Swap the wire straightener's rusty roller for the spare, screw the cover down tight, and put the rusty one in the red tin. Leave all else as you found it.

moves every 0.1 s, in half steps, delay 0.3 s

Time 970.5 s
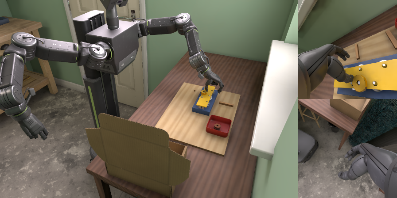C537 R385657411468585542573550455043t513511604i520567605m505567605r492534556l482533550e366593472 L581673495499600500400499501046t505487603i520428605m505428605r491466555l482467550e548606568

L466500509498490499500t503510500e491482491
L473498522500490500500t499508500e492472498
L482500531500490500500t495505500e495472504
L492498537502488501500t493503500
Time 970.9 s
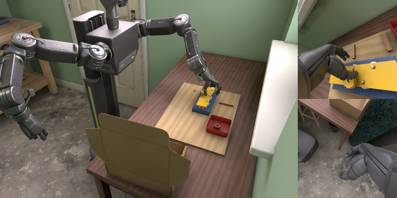C537 R384658411468585542573550455043t513511604i520567605m505567605r492534556l482533550e366593472 L577674491500600500400500494048t519489605i520428605m505428605r491466555l482467550e545606563

L503500538502488501500t491501500
L515498532500490500500t490498500
L525500526500490500500t490494500
L530500516500490500500t493491500
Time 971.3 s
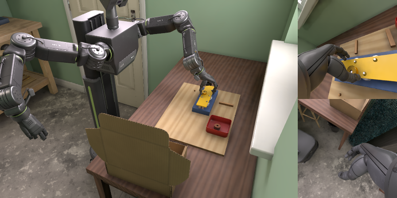C537 R384658411468585542573550455043t513511604i520567605m505567605r492534556l482533550e365593472 L574674495500600500401500488058t520498604i520428605m505428605r491466555l482467550e545602564

L532500503500488500500t497489500
L526500489500488500500t502489500
L519498481500488500500t505490501
L508498472500490500500t509493501e482508461
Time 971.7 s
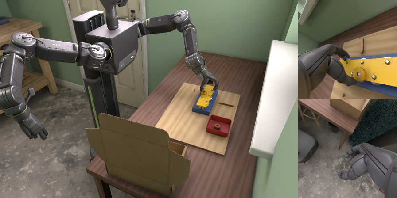C537 R384657411468585542573550454043t513511604i520567605m505567605r492534556l482533550e366593472 L578674499499600500402500481057t505498603i520428605m505428605r491466555l482467550e546603566

L497500471500490500500t511497501e478504457
L483500473499490497500t511502501e477498458
L472500481499488497500t510507501e479496466
L465500493498488499500t507511501e486492479
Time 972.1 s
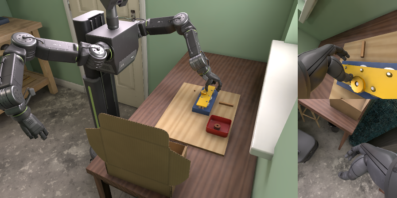C537 R384657411468585542573550455043t513511604i520567605m505567605r492534556l482533550e366593472 L581673496499600500403499474042t507483603i520428605m505428605r491466555l482467550e544604560

L464500508500488500500t503514501e488482489
L470500523500490500500t498514501e491474500
L479498532500490500500t495510500e495472506
L492500537500490500500t493506500
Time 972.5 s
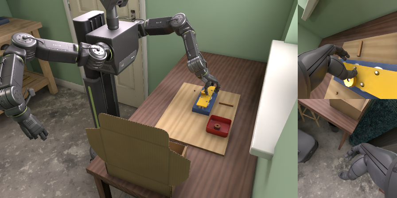C537 R384658411468585542573550455043t513511604i520567605m505567605r492534556l482533550e366593472 L577674493500600500405500468045t520486604i520428605m505428605r491466555l482467550e541603557

L495500527500490500500t492501499
L480502499t493497500
L468502474t495494500
L470500471t498494500
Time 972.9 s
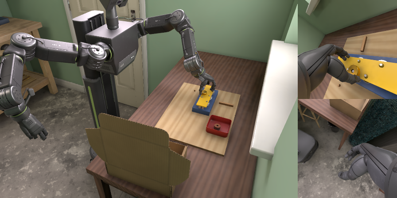C537 R384657411468585542573550454043t513511604i520567605m505567605r492534556l482533550e365593472 L573674498500600500407500463061t517502604i520428605m505428605r491466555l482467550e540599558

Lt501496500
hold
hold
Lt501499500
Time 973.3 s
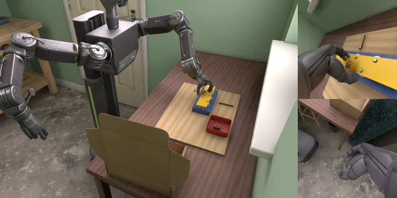C537 R384657411468585542573550455043t513511604i520567605m505567605r492534556l482533550e366593472 L569674494500600500408500461055t511496604i520428605m505428605r491466555l482467550e539600555

L499500502t501495500i500504500m500504500
Lt500494500i500505500m500505500
Lt500494500i500505500m500505500
Lt500495500i500505500m500505500
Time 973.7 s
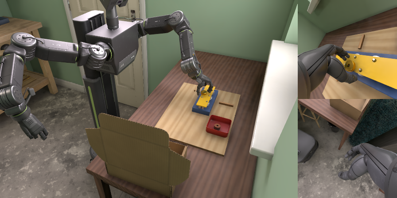C537 R384657411468585542573550454043t513511604i520567605m505567605r492534556l482533550e366593472 L569674494500600500408500461053t512494604i520428605m505428605r491466555l482467550e539600555

Lt500496500i500505500m500505500
Lt500496500i500505500m500505500
Lt500496500i500505500m500505500
Lt500496500i500505500m500505500
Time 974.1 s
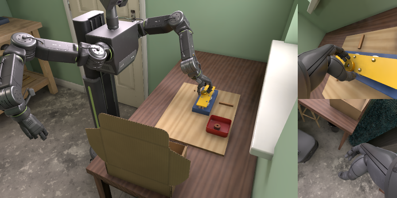C537 R384657411468585542573550455043t513511604i520567605m505567605r492534556l482533550e366593472 L569674494500600500408500461040t513487604i520435605m505434605r491466555l482467550e539600554

Lt500496500i500505500m500505500
Lt500497500i500505500m500505500
Lt500496500i500501500m500499500
Lt500493499i499504499m500504499
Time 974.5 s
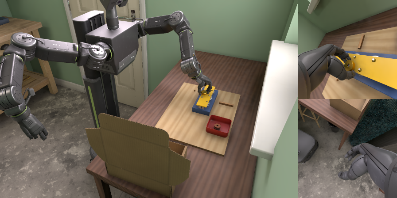C537 R384657411468585542573550455043t513511604i520567605m505567605r492534556l482533550e366593472 L569674494500600500408500461030t513483604i520441605m505440605r491466555l482467550e539600555

Lt501482495i498509497m500509496r500500498l500500498
Lt503474491i498514495m499515494l501500498
L498498504500514500500t502480494i499511497m499511496r500500498
L498498504500554500500r500500498l501500498
L498498504499598502500r500500498
L498498504499626502500i498511497r500500498l500500498e556506608
L498498504499636502500t501477492i498512496m500512495r500500498l500500498
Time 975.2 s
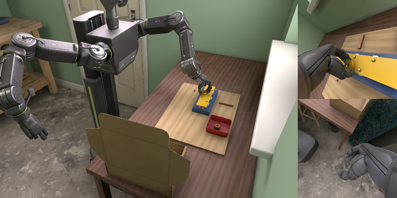C537 R384657411468585542573550455043t513511604i520567605m505567605r492534556l482533550e366593472 L569674494500600500407500462024t513479604i520443605m505442605r492466553l482467548e539600555

L499498502500638500500t501474491i498514496m500514495r500500498
L499498502498624499500t501473489i498515495m500514494r500500498l500499498
L499496502496584498500t501472489r500499498
Ll500499498
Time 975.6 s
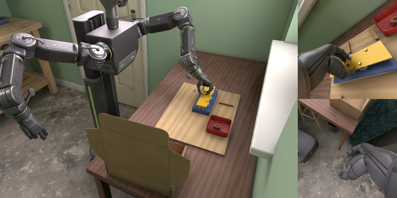C537 R384657411468585542573550455043t513511604i520567605m505567605r492534556l482533550e366593472 L569674494499600501403499526024t514479604i520443605m504442605r492466551l482467546e546599570

L501498503
hold
Lr500499499l500499499
L501498503500512500500
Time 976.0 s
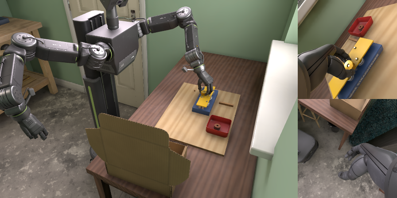C537 R384657411468585542573550455043t513511604i520567605m505567605r492534556l482533550e366593472 L569674494500600500433500574024t513479604i520443605m504443605r492465548l482466544e551602582

L498498504502548501500
L498498504502584501500
L499498502499606502500
L501498503497612501500e519594528
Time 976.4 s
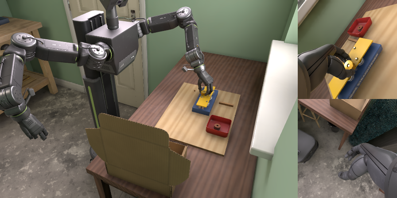C537 R384657411468585542573550455043t513511604i520567605m505567605r492534556l482533550e366593472 L569674494500600500434500575024t513479604i520443605m504443605r492465547l482465543e551602582

L501498503497616501500
L501498503497624501500
L499498502496612503500
L499498502496574503500t500473489
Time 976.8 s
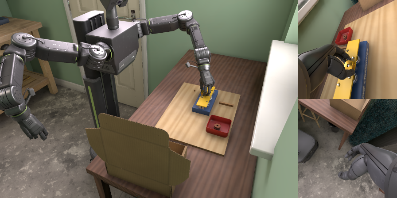C537 R384657411468585542573550455043t513511604i520567605m505567605r492534556l482533550e366593472 L569674494500600502482498598024t513479604i520443605m504442605r492464547l482465543e553610588

L499498502496534503500
hold
hold
hold
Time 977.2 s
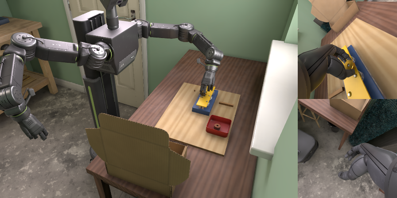C537 R384657411468585542573550455043t513511604i520567605m505567605r492534556l482533550e366593472 L569674494500600501545500590024t513479604i520443605m504443605r492464547l482465543e553625582

Lt500484496i499508498m500508498
Lt500498500i500501500m500501500
Lt500501500i500499500m500499500
L499498502t500501500i500498500m500499500
Lt500501500i500498500m500498500
Lt500502500i500497500m500497500
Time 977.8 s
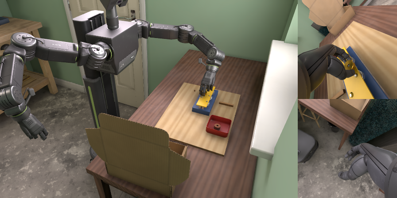C537 R384657411468585542573550455043t513511604i520567605m505567605r492534556l482533550e366593472 L569674494499600500548500588026t513481604i521443605m504442605r492464547l482465543e553625581

Lt500505500i500495500m500494500r500501502l500501501
Lm501496500r500501503l500502504
Lt500503500i499497500m501498500l500501503
Lt499502500r500501505l500500504
L501498503501480498500t499506500i500496500m500497500l501500503
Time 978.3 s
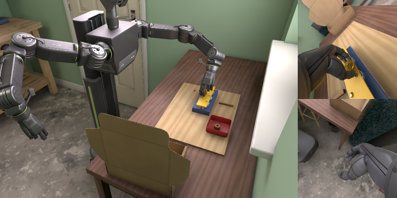C537 R384657411468585542573550455043t513511604i520567605m505567605r492534556l482533550e366593472 L569674494499600500548500588033t513484604i521439605m504438605r492465548l482465543e553625581

Re502500496 L501500503501436498500t499507500r500500504l501501503e506464539
L501498503501398498500i500497500m500497500r500500502l500500501
L498498504498384499500t500501500r500500502l500500501e499406536
L495498504497386501500l500500501
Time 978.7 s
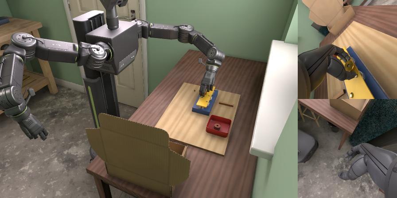C537 R384657411468585542573550455043t513511604i520567605m505567605r492534556l482533550e366593472 L569674494500600500546500589037t513485604i520435605m505435605r492466553l482466547e553625581

L495498504497390501500e487420486
L496498503497388501500e488452476
L499498502498382499500t500499500
L500498500498372499500
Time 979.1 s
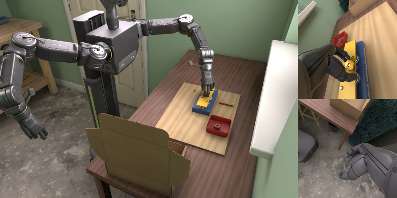C537 R384657411468585542573550454043t513511604i520567605m505567605r492534556l482533550e366593472 L569675494500600501477499597045t512490604i520432605m505432605r492466556l482467549e553608587

L500496500499366497500t500497500i500501500m500501500e478490414
L500498500501362498500t501487499i500506500m500506499r500500498l500500499e469494396
L500498500501360498500t502476495i499512498m500511497l500500498e450480379
L499500502503360499500t500501500i500501500m500501500r499500500l500500501e432472367
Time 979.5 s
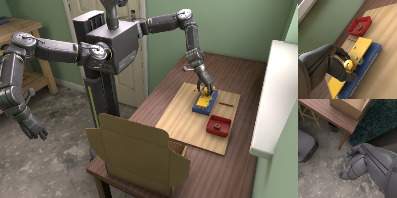C537 R384657411468585542573550455043t513511604i520567605m505567605r492534556l482533550e366593472 L569675495499600501426499567044t512489604i520432605m505433605r492466556l482467550e551605582

L499496502502386496500r500500501l500500501e433476386
L499494502501430498500t502508501i501494501m500494502
Lt501504501m500498501
L496498503502492501500t500501500i500499500
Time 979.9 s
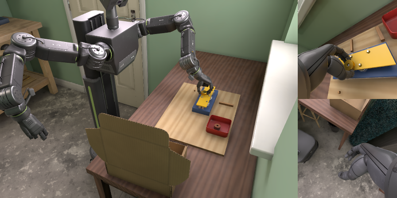C537 R384657411468585542573550454043t513511604i520567605m505567605r492534556l482533550e366593472 L569675494499600499400499491028t511480603i519440604m505440604r492466554l482467549e544602563

hold
hold
hold
Lt500495500i500505500m500506500
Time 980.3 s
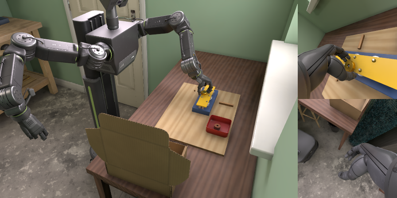C537 R384657411468585542573550454043t513511604i520567605m505567605r492534556l482533550e366593472 L569674494500600500408500461040t513487604i520434605m505435606r492466555l482467550e539600555

L500498504
Li500505500m500506500
Lt500496500i500505500m500506500
Lt500496500i500505500m500506499
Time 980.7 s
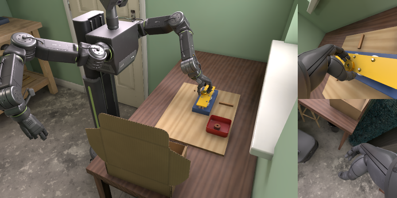C537 R384657411468585542573550455043t513511604i520567605m505567605r492534556l482533550e366593472 L569674494500600500408500461038t513486604i520435605m505436606r492466555l482467550e539601555

Li500505500m500501499
Lt500494499i499503499m500505498
Lt501482495i499508497m499510496r500500498l501500499
Lt503472490i498513496m499516494l501500498
Lt503471489i498515496r500500497
L499498502500524500500t504471489i498516495m500517493l500500498
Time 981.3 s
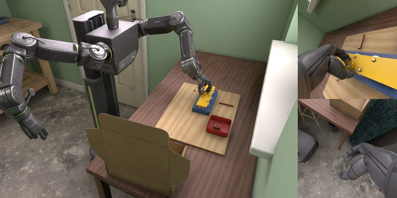C537 R384657411468585542573550455043t513511604i520567605m505567605r492534556l482533550e366593472 L569674494500600500408500461025t512480604i520442605m505442605r492466554l482467549e539600555

L501498503500568500500r500500498l500500498e517472545
L499500502499608502500r500500498e540482584
L498500504499630502500r500500498l500500498e558510614
L499500502497636501500
L499498502497638501500r500500498l500499498
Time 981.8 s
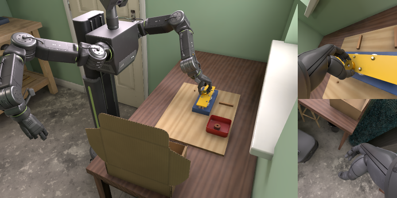C537 R384657411468585542573550455043t513511604i520567605m505567605r492534556l482533550e366593472 L569674494500600501403500474024t512480604i520443605m505443605r492466552l482467547e540599557

L497498501498614499500
L497498501498570499500
Lt503470488m499515494r499499498l500499499
L499498502497506501500
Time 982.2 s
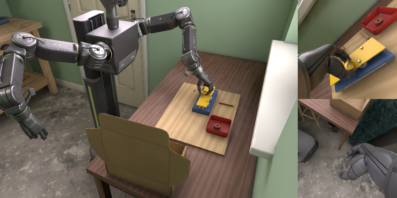C537 R384657411468585542573550455043t513511604i520567605m505567605r492534556l482533550e366593472 L569674494499600501419499559024t513480604i520443605m506444605r492466550l482466544e550602580

hold
hold
L498500504502538501500e502502513
L496500503502576501500r500499499
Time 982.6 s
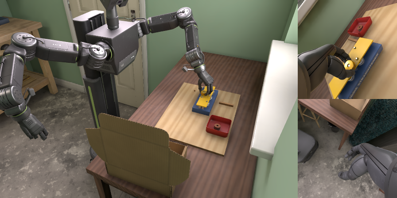C537 R384657411468585542573550455043t513511604i520567605m505567605r492534556l482533550e366593472 L569674494500600500433500574024t513480604i520443605m505444605r491466548l482465543e551602582

L499498502500604500500
L499498502497608501500e520588531
L501500503497612501500
L501500503497620501500
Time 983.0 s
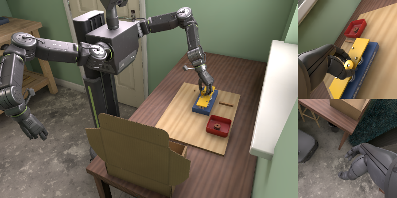C537 R384657411468585542573550455043t513511604i520567605m505567605r492534556l482533550e366593472 L569674494500600502455498589024t513479604i520443605m505443605r491465547l482465543e552605586

L499498502497620501500
L496498503497588501500
L496498503497546501500
hold
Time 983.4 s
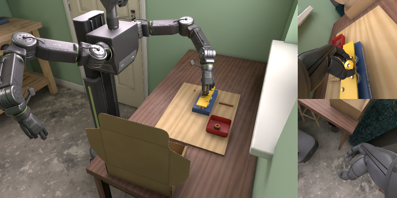C537 R384657411468585542573550454043t513511604i520567605m505567605r492534556l482533550e366593472 L569674494500600501512499599024t514480604i520443605m505444605r491465547l482465543e554619587

Lt500470488r500499500
hold
Lt500478493i499511497m500510496
Lt500494499i500503499m500503499r500501500
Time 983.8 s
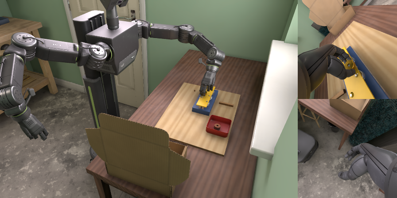C537 R384657411468585542573550455043t513511604i520567605m505567605r492534556l482533550e366593472 L569674494500600500548501588024t515480604i520443605m505444605r491465547l482465543e553625581

Lt501501500i500499500m500499500
Lt501501500i499498500m500499500
Lt501501500i499498500m500498500
Lt501501500i500497500m500498500
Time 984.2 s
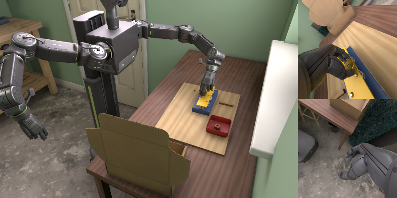C537 R384657411468585542573550455043t513511604i520567605m505567605r492534556l482533550e366593472 L569674494500600500548500588025t514481605i521443605m505443606r492465547l482465543e553625581

Lt500505499i500494500m500493499r500500501l500500501
Li500496500r500500503
Lt499503500m501496500r500501503l500502504
Lt499500500r500501506l500501503
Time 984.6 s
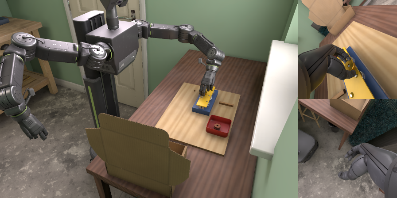C537 R384657411468585542573550455043t513511604i520567605m505567605r492534556l482533550e366593472 L569674494500600500548500588031t514483605i520439605m505441606r492465547l482465543e553625581

L501500503500490500500t499502500i500496500m500497500r500501504
L501500503500450500500t499502500m500497500r500500503l501501502e508474531
L501500503501408498500r500500502l501501503
L498498504500386500500e502412544
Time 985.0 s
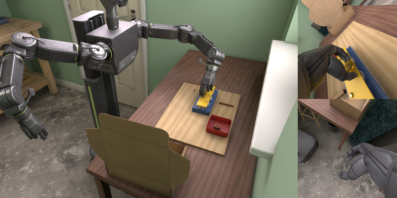C537 R384657411468585542573550455043t513511604i520567605m505567605r492534556l482533550e366593472 L569674494500600500547500588039t514487604i520435605m505435605r492466553l481466547e553625581

L495498504497384501500
L496498503497388501500r500500501e486408493
L496498503497388501500e487442477
L497498501498384499500
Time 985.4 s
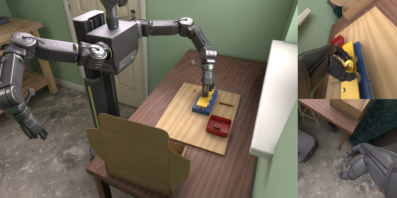C537 R384657411468585542573550454043t513511604i520567605m505567605r492534556l482533550e366593472 L569675494500600502499498600044t513489604i520432605m505433605r492466555l482467549e554617587

L500498500498376499500
L502496501499368497500t500499500
L502498501501362498500t500490499i500505500m499504499r500500499e472496402
L499498502501360498500t501479497i499510499m500510498r500500497l500500498e458486386
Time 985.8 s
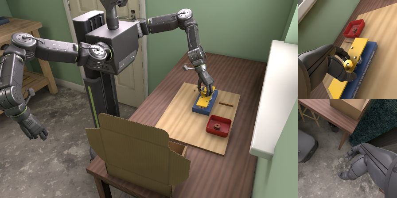C537 R384657411468585542573550455043t513511604i520567605m505567605r492534556l482533550e366593472 L569675495499600501436499577044t513489604i520432605m505433605r492466556l482467550e552605585

L497498501503360499500t502471492i499515497m500515496e437472370
L496496503502376496500t500505501i500498500m500498501r500500501l500500501e431472378
L500496500502416496500t502509501m500493502r500500502
Lt503510501i500493501m500492501
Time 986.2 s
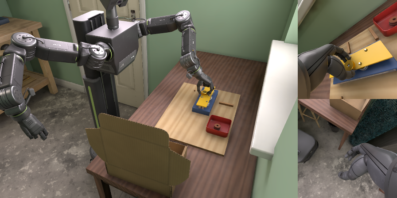C537 R384657411468585542573550455043t513511604i520567605m505567605r492534556l482533550e366593472 L569675494499600499400499497026t511479603i519440604m505441604r492466553l482467548e545602565

Lt501506501i500497501m500497501
Lt500501500
Lt499499500i500501500m500501500
Lt500498500
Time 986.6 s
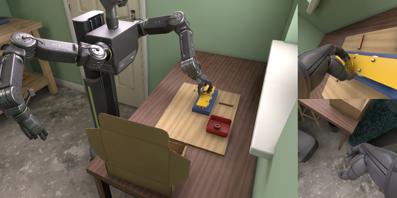C537 R384658411468585542573550455043t513511604i520567605m505567605r492534556l482533550e366593472 L569674494500600500408500461040t513487604i520434605m505434605r492466555l482467550e539601555

hold
Lt500499500
L498498504
hold
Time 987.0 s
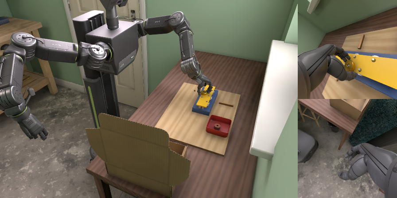C537 R384657411468585542573550455043t513511604i520567605m505567605r492534556l482533550e366593472 L569674494500600500408500461039t513487605i520435605m505435605r492466555l482467550e539601555

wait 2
L499500502t500496500i500504500m500504500
Lt500495500i500505500m500505500
Lt500495500i500505500m500505500
Lt500495500i500505500m500505500
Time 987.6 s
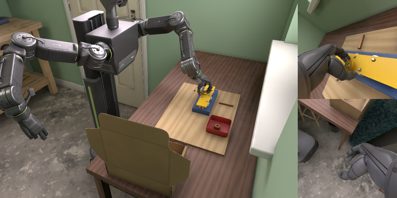C537 R384657411468585542573550455043t513511604i520567605m505567605r492534556l482533550e366593472 L569674494500600500408500461038t513486605i520436605m505436605r492466555l482467550e539601555

Lt500496500i500505500m500505500
Lt500499500i500501500m500501500
Lt501487497i499506499m500506498r500500499l500500499
Lt502476492i498511497m499511496r500500497l501500498
L499498502499512502500t503470488i498515495m499515494
L499498502499554502500i498515495l501500498
L500498504499598502500t501476492r500500498l501500498
